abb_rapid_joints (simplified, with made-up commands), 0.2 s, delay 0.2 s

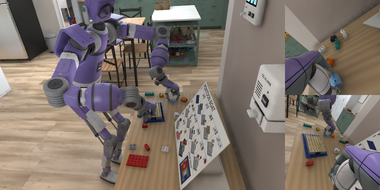R joints 79 70 -63 100 107 -60 -50, 456 -260 134, -7 3 -100, 35 94 0, 0, tips 21 44 80, 17 48 124, 6 43 74, -10 40 66. L joints 106 32 -120 109 30 -77 122, 483 122 21, 0 0 -100, -93 -38 0, 23, tips 15 -20 125, 15 -73 126, 6 -43 75, -10 -40 66. Torso joints 416. Base. Camera 789 -979 761, -37 77 -52, 92 39 -7
T_ROB_R: MoveAbsJ [79.4,69.8,-63.1,99.9,107.0,-59.7,-50.3], v10, fine, tool0;
T_ROB_R: g_MoveTo 0.0;
T_ROB_R: Set_thumb [21.0,43.8,80.3];
T_ROB_R: Set_index [17.2,47.9,124.2];
T_ROB_R: Set_middle [6.0,43.5,74.5];
T_ROB_R: Set_ring [-10.3,40.4,66.5];
T_ROB_L: MoveAbsJ [106.0,32.1,-120.4,109.2,30.2,-76.7,122.1], v10, fine, tool0;
T_ROB_L: g_MoveTo 22.8;
T_ROB_L: Set_thumb [15.3,-20.2,124.5];
T_ROB_L: Set_index [15.2,-72.5,125.6];
T_ROB_L: Set_middle [6.4,-43.5,74.8];
T_ROB_L: Set_ring [-9.7,-40.0,66.2];
Set_torso [416.4];
Set_base [0.0,0.0,0.0];

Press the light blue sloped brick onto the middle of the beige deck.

T_ROB_R: Set_thumb [21.0,44.7,81.1];
T_ROB_R: Set_index [16.9,48.6,125.0];
T_ROB_R: Set_middle [5.9,43.0,74.7];
T_ROB_R: Set_ring [-10.3,40.4,66.4];
T_ROB_L: g_MoveTo 1.6;
T_ROB_L: Set_thumb [15.4,-27.0,124.1];
T_ROB_L: Set_index [15.3,-63.4,125.2];
T_ROB_L: Set_middle [6.0,-43.5,75.1];
T_ROB_L: Set_ring [-9.7,-40.0,66.1];
Set_base [0.0,0.1,0.0];
